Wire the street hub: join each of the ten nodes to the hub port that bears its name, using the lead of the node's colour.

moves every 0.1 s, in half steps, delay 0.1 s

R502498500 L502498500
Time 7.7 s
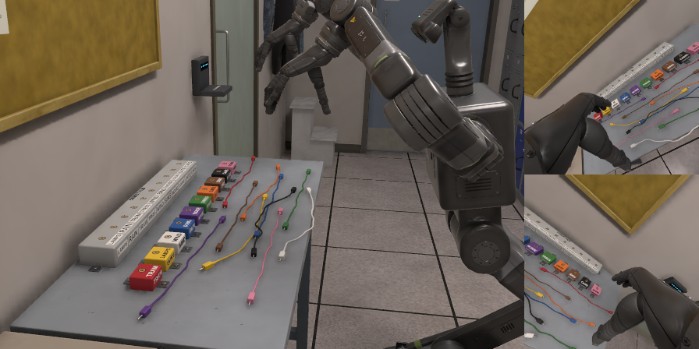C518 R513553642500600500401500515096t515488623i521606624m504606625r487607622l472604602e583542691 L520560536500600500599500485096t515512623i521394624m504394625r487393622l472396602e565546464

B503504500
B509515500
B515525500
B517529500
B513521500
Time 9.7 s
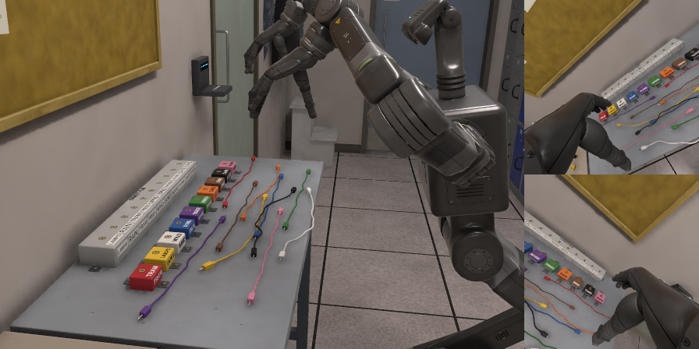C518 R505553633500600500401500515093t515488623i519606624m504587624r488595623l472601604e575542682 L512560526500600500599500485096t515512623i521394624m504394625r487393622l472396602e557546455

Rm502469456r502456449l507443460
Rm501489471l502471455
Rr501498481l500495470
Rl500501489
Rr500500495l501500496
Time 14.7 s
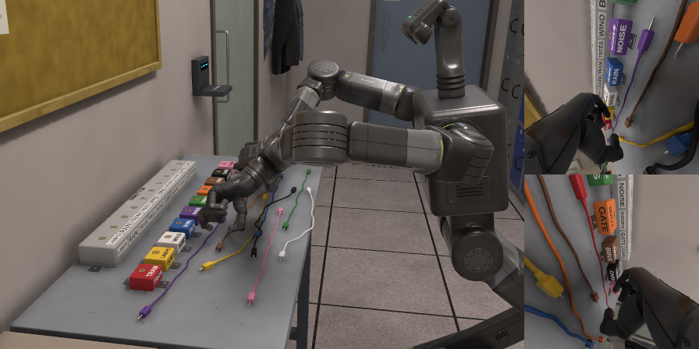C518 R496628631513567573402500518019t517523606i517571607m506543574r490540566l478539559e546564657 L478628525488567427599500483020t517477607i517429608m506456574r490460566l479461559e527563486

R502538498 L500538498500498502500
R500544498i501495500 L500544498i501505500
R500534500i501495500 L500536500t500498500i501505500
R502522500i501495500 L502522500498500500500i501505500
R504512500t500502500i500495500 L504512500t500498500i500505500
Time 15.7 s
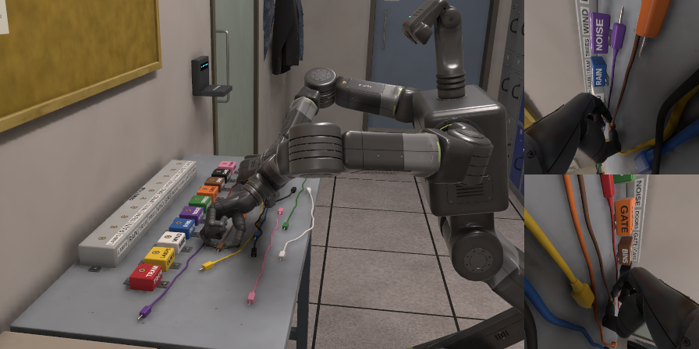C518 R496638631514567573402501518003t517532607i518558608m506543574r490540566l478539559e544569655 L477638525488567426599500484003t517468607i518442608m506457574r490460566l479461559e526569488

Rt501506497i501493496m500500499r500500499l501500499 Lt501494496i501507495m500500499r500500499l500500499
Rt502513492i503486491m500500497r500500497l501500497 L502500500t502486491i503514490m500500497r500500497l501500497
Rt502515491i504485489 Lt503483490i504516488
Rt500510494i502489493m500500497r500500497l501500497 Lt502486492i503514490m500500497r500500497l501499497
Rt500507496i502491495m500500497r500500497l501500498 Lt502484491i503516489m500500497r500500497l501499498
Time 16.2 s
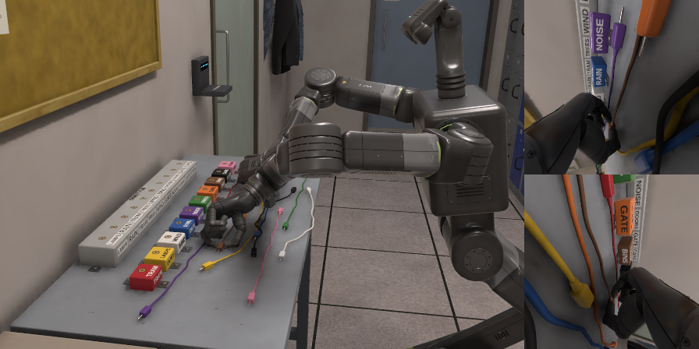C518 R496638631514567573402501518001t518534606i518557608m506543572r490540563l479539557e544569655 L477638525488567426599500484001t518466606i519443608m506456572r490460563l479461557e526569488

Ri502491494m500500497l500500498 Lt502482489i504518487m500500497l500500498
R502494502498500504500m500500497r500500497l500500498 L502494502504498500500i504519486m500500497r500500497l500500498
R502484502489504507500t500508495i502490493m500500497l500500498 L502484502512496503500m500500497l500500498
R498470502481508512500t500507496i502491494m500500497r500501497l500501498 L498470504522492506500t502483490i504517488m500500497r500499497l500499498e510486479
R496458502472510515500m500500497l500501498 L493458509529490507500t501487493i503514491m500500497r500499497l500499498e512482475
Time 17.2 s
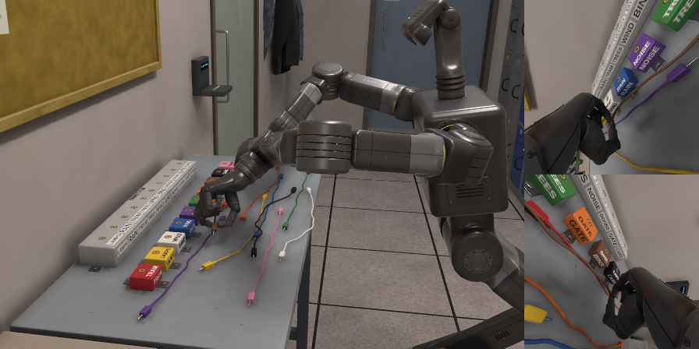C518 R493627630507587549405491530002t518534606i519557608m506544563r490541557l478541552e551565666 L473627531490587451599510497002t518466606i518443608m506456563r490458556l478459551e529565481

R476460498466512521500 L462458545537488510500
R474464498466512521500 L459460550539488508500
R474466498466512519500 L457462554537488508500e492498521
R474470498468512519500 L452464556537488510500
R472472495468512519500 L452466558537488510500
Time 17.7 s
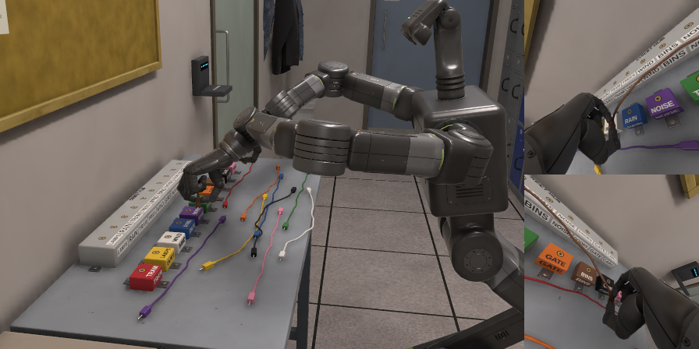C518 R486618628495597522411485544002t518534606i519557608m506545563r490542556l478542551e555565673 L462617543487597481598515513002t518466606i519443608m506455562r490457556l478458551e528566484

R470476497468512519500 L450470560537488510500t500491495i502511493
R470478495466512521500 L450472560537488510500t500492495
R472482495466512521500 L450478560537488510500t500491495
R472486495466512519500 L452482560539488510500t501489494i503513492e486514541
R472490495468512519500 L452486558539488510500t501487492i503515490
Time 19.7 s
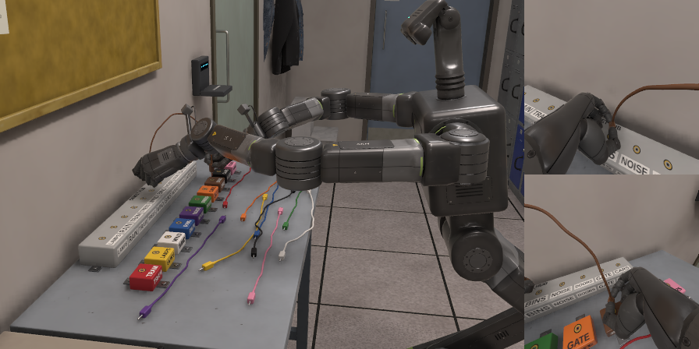C518 R464622623447574457435497576002t518534606i519557608m506545563r490542556l478542551e560586681 L427617587463574556586504551002t518466606i519443608m506454562r490457556l478458551e521583514

hold
hold
R502496496 L502496496
hold
hold
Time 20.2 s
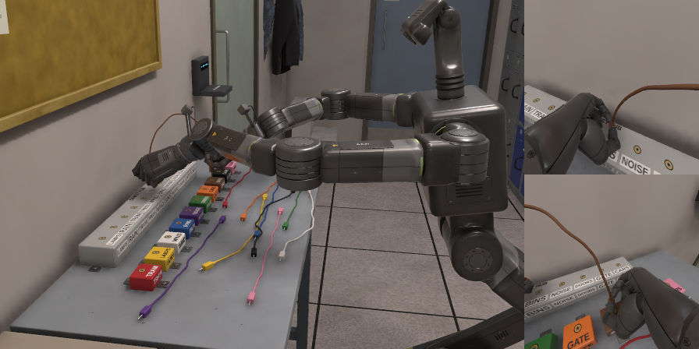C518 R464622623448574458435497576002t518534606i519557608m506545563r490542556l478542551e560586681 L427617587463574556586504551002t518466606i519443608m506454562r490457556l478458551e521583514

R500498498
hold
Ri502490493r500501499 L502500498i502510493
R502504500i502489493 L502506500t500492496i502511493
R502512500502500500500t499508496 L504512502
R502518500 L504516502
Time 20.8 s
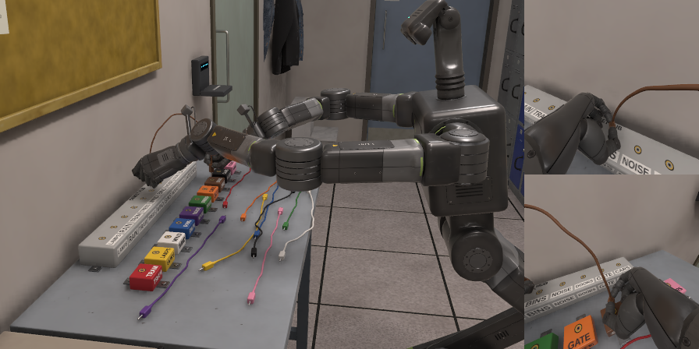C518 R464623623448574458435497576002t518534606i518557608m506545563r490543556l478542551e560587681 L427618587463574556586504551002t518466606i519443608m506454562r490457556l478458551e521584514

R502518498 L502518500
R502518498 L502520498
R500518500 L502518498
R500516500t501510495i503487491e496502496 L500514498
Rt501513493i504485489 Lt501490494i502513491
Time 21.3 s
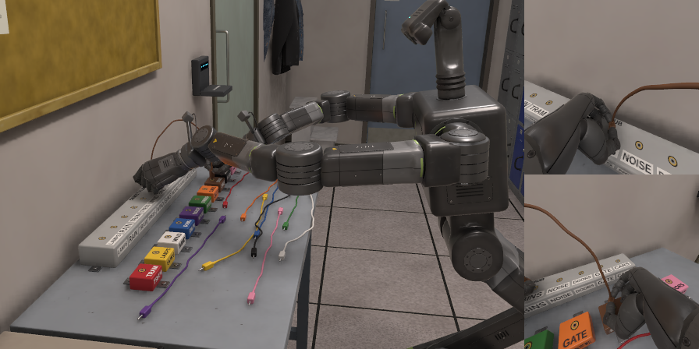C518 R464627623447574458435496576002t517534606i519557608m506545563r490543556l478542551e560589680 L427622587463574556586504551002t518466606i519443608m506454562r490457556l478458551e521586515

Rt501515491i504483488 Lt501487493i503515490
Rt500518489i504481486 Lt501485491i503517488
Rt501520488i505480485 Lt501483490i503519487
Rt501521487i505479484 Lt502480488i505521485
Lt502479487i505521484
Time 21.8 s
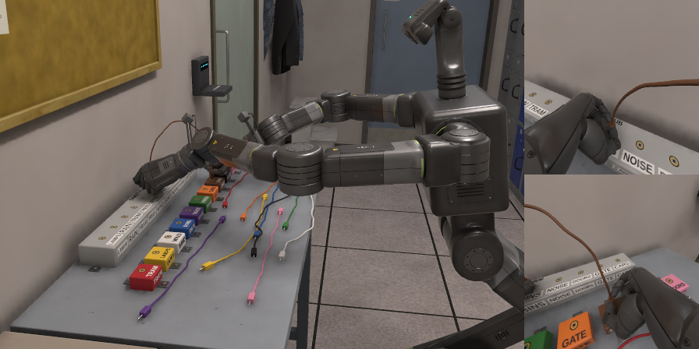C518 R464627623447574458435496576002t518534606i519557607m506545563r490543556l478542551e560588680 L427623587463574557586504551002t518466606i519443608m506454562r490457556l478458551e521587515

Rt500516491i503483489 Lt501484490i504517488
R502504498t500506497i501494497 L502502500t500494497i501506497
R500500498t500499500i500501500 L502500500t500501500i501500500
R500496498t500498500 L502496500500500498500t500502500i500499500
R500490498498502498500t500497500i500502500 L502490500t500503500i500498500
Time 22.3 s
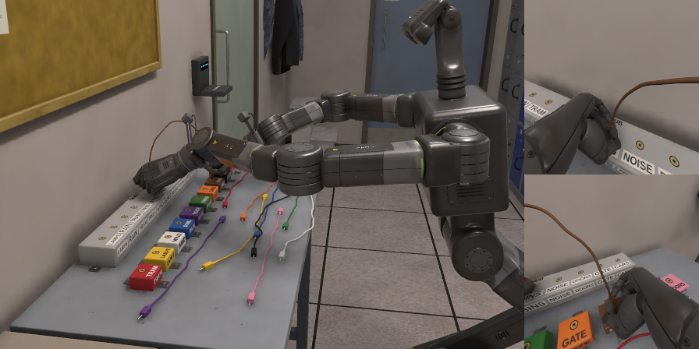C518 R464627623447574458435496576002t519534606i519557607m506545563r490543556l478542551e560588680 L427623587463574556586504551003t519466606i519443608m506454562r490457556l478458551e521587515

R500478496496500496500t500497501i500502500 L502478502502500496500t500503501i500497500
R499470494496500496500t500497500i500503500 L502468504503500494500t500503500i500497500
R501476494t499499500i499504500m500499503r500499502l500499501 L502472502502500496500t500501500i500497500m500500501
Rt499501500m500499506r500498506l501497503 Lt499499500i499497500m500501505r500501502l500501501
Rr500499504l500499504 Lm500502507r500502506l501502505
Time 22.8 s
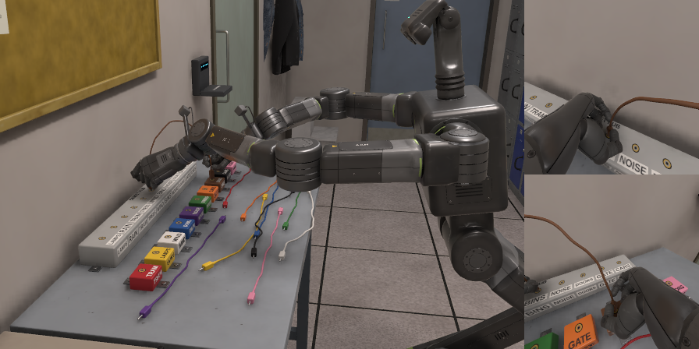C518 R463623622449575457435500576009t518529606i518562608m506544564r490542557l478541551e559586680 L427618588466574557586500551009t519470606i519438608m506455563r490457556l478458551e521584516

R500496500m500500506r500499503l500499503 Lm500502507r500502505l500501504
Rm500500506r500499505l501499505 Lm500500506r501503505l501501506
R502498500t500505500i501495500m500500505r500499506l501499505 L502498496t499495500i500505500m500500505r500501506l501501505
L504500496t500495500
R502502498i500495500 L504502496i501505500
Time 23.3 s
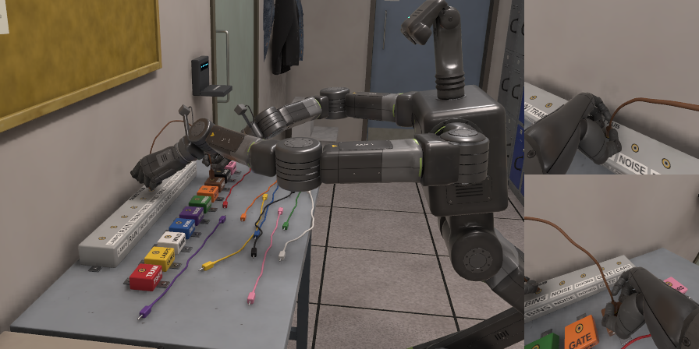C518 R463623622449575457435500576006t518532607i518562608m506544573r490540564l479539558e559585680 L427618588466574557586500551006t518468607i518438608m506456573r490461563l479461558e521584516

R502502498t500502500 Li500503500
R502506498 L502504498t500499500i500502500
R500510498t500501500i500499500 L500510498t500499500
R500516500t500500498i501496498r500500499 L500518498t500500498i501504498r500500499
R498522500t500505496i501492496m500500497r500500497l500500498 L498526498t500496497i501507496m500500497r500500497l500500498
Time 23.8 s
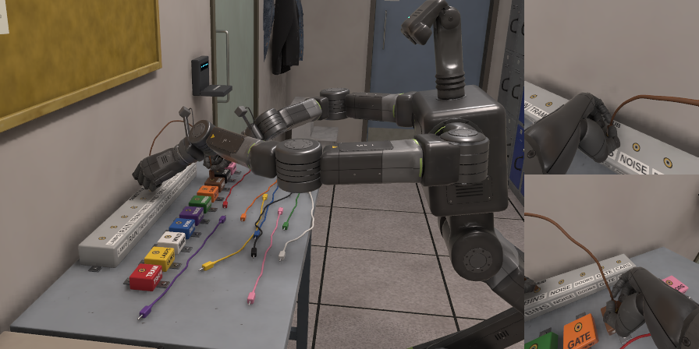C518 R463624622449575457435500576000t518536606i518557608m506544574r490540566l479539559e559586680 L427620588466574558586500551000t518463606i518443608m506457574r490460566l479461559e521585516

R498528502t500508496i502490495l501500497 L498534500t500494497i502508496l501500497e501512512
R500534502t499505499i501494498m500500497r500500497 L496536500m500500497r500500497e501510510
R500534502m500500497r500500497l501501497 L498534498t499494498m500500497r500500497l501499497
Rm500500497r500500497 Lm500500497r500500497
Rm500500497r500500497l500500498 L496532500
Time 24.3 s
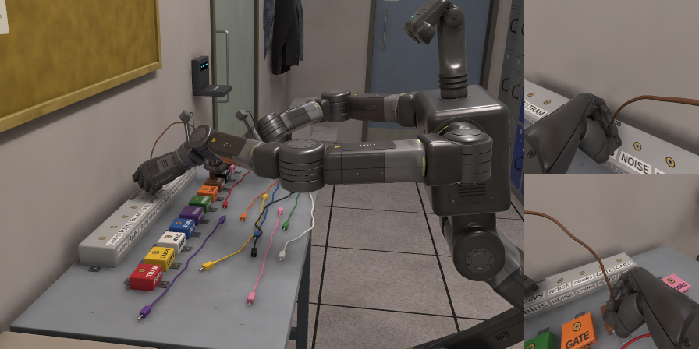C518 R463626622448574457435499576000t519537604i519554606m506544569r490540562l479540555e559588679 L427622588465573558586501551000t521463604i521445605m507456570r490460562l479460556e521586517

Rt499504500m500500497r500500497l500500498 Lt498493498m500500497r500499497l500500498
Ri501496499m500500497l500500498
Rt499504499i501495498m500500497r500501498l500501498 L498530500i500507498m500500497r500499497l500500498
R500516500t499506498i501493497m500500497 L500520500
R500506498m500501498r500501498l500501499 L502508498m500499497r500499498l500499498
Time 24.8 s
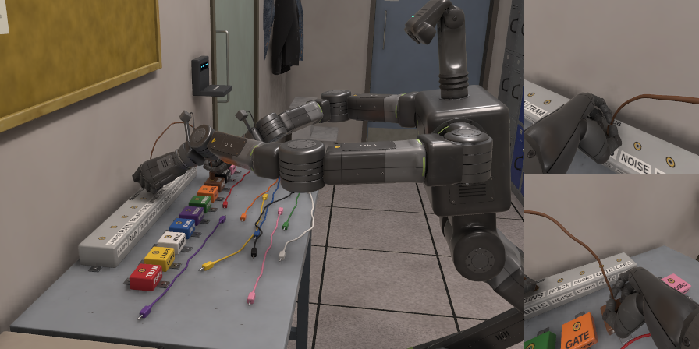C518 R463626622448574457435499576000t520537604i520554605m507544565r490540558l479540552e559588679 L427622588465574558586501551000t521463604i521445605m507456565r490459558l479460553e521586517

R500498498r499501499l500501499 L502498498
R500490498m500501499r499501499 L502492500
R502490500 L502490500t498492497i500508497m500499499r499498499l500499499
R502490500t500507498i501493497r500502499 Lt499492496
Lt500493497
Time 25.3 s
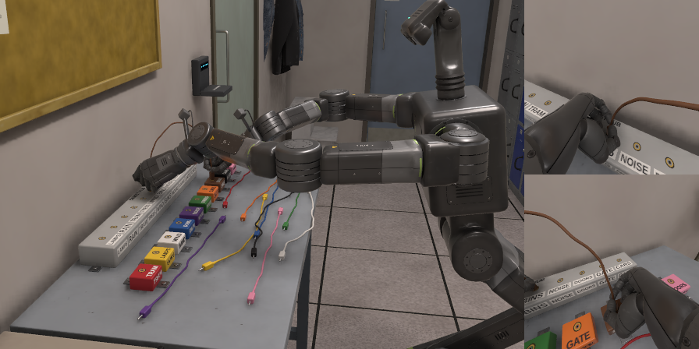C518 R463626622450575457435500576000t518537604i519553606m507545563r490542557l478541551e559587680 L427621588466575557586500551000t518463606i519446607m507455563r490458556l478459551e521585516

Rt501508497 Lt500495498i501505498
Ri502493496
Rt501507497i501495496m500500501 L504498498t500497498i501503498m500501501r500500501l500500501
R500498500t500499500i499504499m500499505r500498503l500500502 L502502498t500503500i500495499m500501505r500501504
R502500500t499489501i497514500m500498510r500497506l501498507 L504502496t499511501i498486500m500502510r500502508l501502505
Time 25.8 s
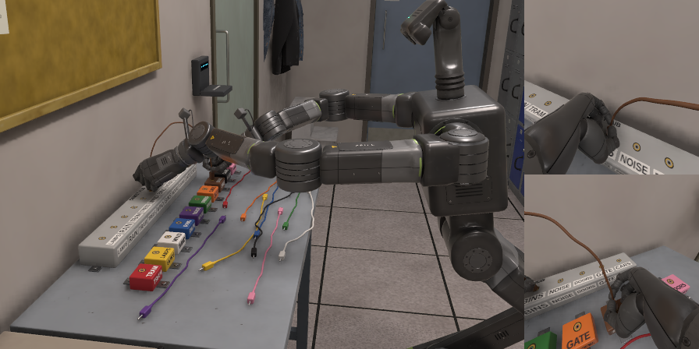C518 R463626622449575457435500576000t517538605i520553607m507545563r490543556l478541551e559587680 L427621588466574557586500551000t518464606i519446608m507455563r490457556l478458551e521585516

R504498502t499486502i497518501m500500508r500498509l500499505 L505500494t499513501i497483500m500500508r500501505l501502507
R511492507t500488501l500499503 L507492491t499511500i498488500m500500506
R523476516502500498500m500500503r500500504l500500502 L514476483498500500500m500500503r500500502l500501504
R532466521509496495500 L516466477490504497500t500502500l500500502
R532468519521490490500 L516468481478510494500r500500502
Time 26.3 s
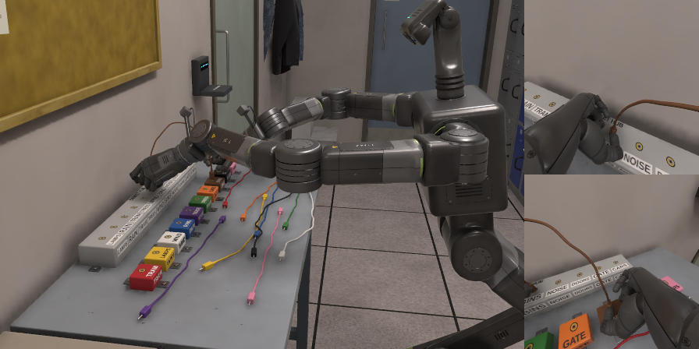C518 R466623625450575458435499576019t517523607i517571608m507544573r490540566l478540558e561586682 L429618586466575557586501551020t517477606i517429607m507457574r490459563l478461559e521584513

R531476517531484487500l500500501 L513476487469514489500r500500502l501500501
R528482519536484485500 L513482489463514488500
R530484521536484483500 L517482490463514488500r500501501
R534482521536484483500l501499501 L521482490463514488500
R536484524534484483500 L525486488463514488500e503468526
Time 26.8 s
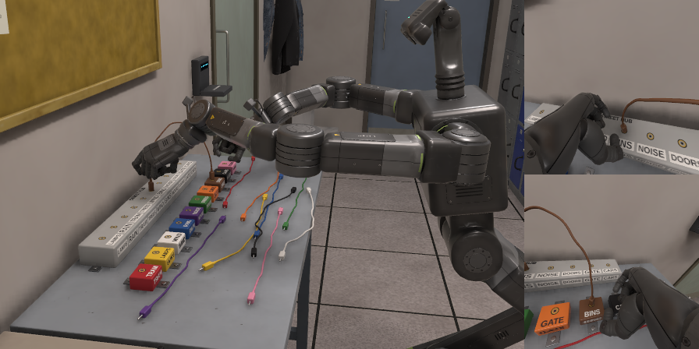C518 R475618631466591477424488564020t517523607i517571608m507544574r490540566l478540559e564576685 L433613581480592533592506538020t517478607i517429607m507457574r490460566l479461560e521575517

R538486526534484483500 L529488491465516489500
R539488530534484483500 L533490489465516489500
R541490530536484485500e513470507 L539494490463514488500
R543494532536484485500 L547496488463514488500
R543496536536484485500 L551498487465514489500
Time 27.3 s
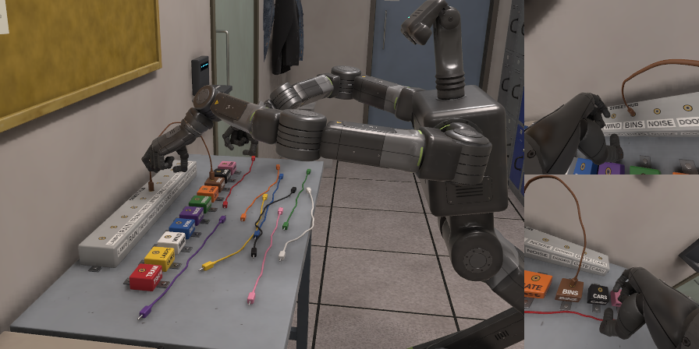C518 R484616639480598499415483550020t517523607i517571608m507544574r490540566l479539560e567570687 L441612579491599507597507525020t517478607i517429607m507457574r490460566l479461560e521570520

R545498538534486483500 L558502485465516489500
R547500539534486483500 L563506488463516488500
R548504541536484483500 L570510487463514488500
R548508543536484483500 L574512487463514488500e504482500
R546510545536484483500 L578516485463514488500
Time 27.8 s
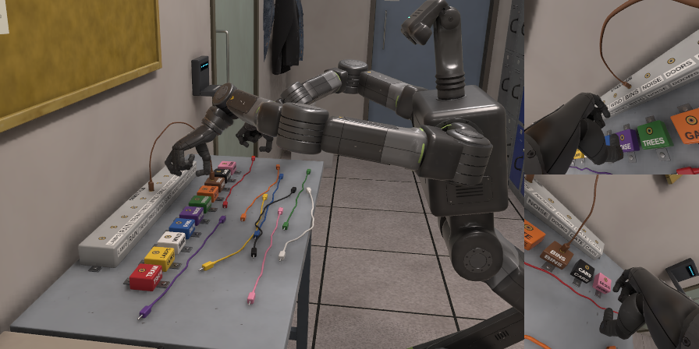C518 R496616650492596527407483532020t517523607i517571608m507544574r490540566l479539560e573566690 L457613574499597476599504511020t517478607i517429607m507457574r490460566l479461560e522566519

R544512544534484485500 L580520486465514489500
R544518544534484485500 L582524486465514489500
R544520542536484485500 L582526486463514486500
R541520538536486483500 L577528489463516486500e502494520
R535524535536486483500 L571532491465514487500
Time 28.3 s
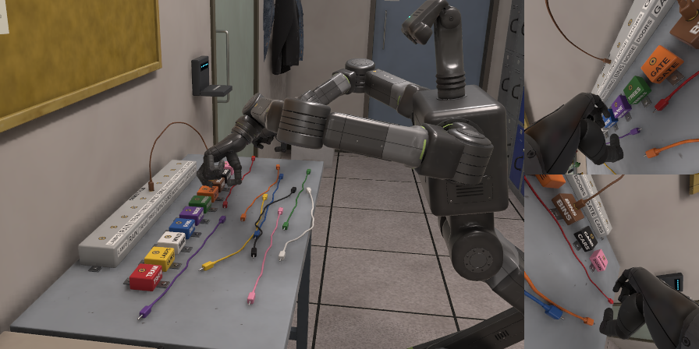C518 R507620663498584554402489514020t517523607i517571608m507544574r490540566l479539560e580566695 L477619570503584446600495498020t517478607i517429607m507457574r490460566l479461560e522564519

R527526529532486485500 L559530492467512489500
R522526520527486487500 L547530494471512491500
R515522513523490490500 L533526495477510492500
R511520507517494494500 L522524496484506494500
R506516503508496497500 L512518497492502497500
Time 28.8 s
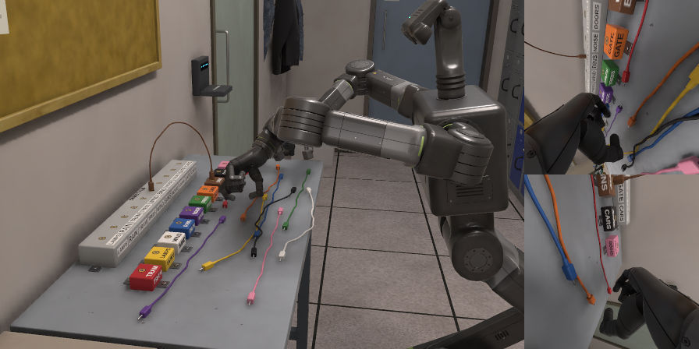C518 R513626670501568573400499502020t517523607i517571608m507544574r490540566l479539560e581567696 L489626568502568427598485490020t517478607i517429607m507457574r490460566l479461560e523565525

hold
R502500498 L502500498
L500498496500500500500
hold
R502500498t500503500i500497500 L500502498t500497500i500502500
R502516498t500505500i501495500 L500516498t501495500i501505501
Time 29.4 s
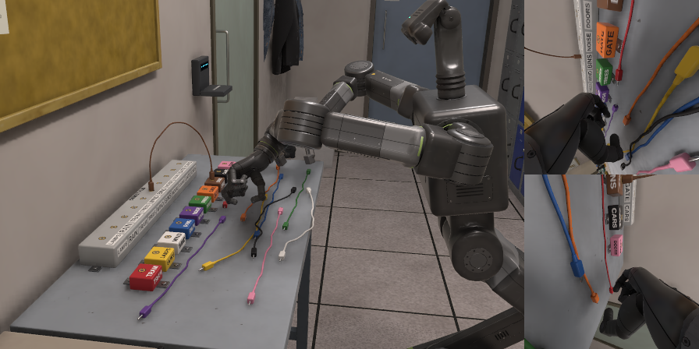C518 R514628670500567574400500500020t517523607i517571608m507544574r490540566l479539560e580568696 L490628567502566425598485489020t517478607i517429607m507457574r490460566l479461560e523566526

R502534498i501495500 L500534496500502500500
R502538496i500495500 L500538496i500505500
R502530496i500495500 L500530496t500498500i500506500
R502518496t500501500i500495500 L500518498
R502512498t501502500i501495500 L502512498t500498500i501505500
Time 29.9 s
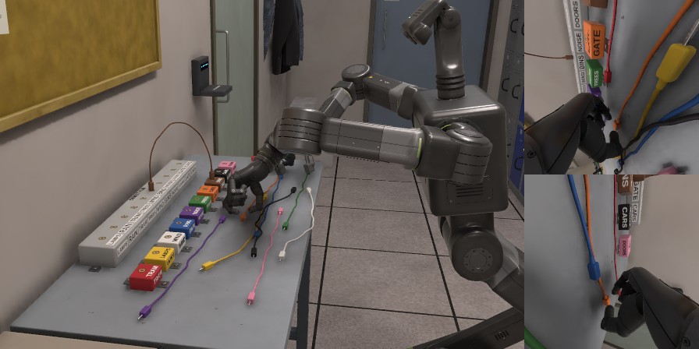C518 R514635670500567574400500500011t517528607i517564608m507544574r490540566l479539560e579571695 L489635567502566425598484488011t518472607i518436608m507457574r490460566l479461560e522571527

Rt501504500i501495500 Lt500497500i501506500
Rt500504500i501495500 Lt500497500i501506500
Rt500504500i501495500 Lt500496500i500506500
Rt499503500i500495500 Li500501500
Rt500502498i500496498 Lt501493496i502507495m500500499r500500499l500500499
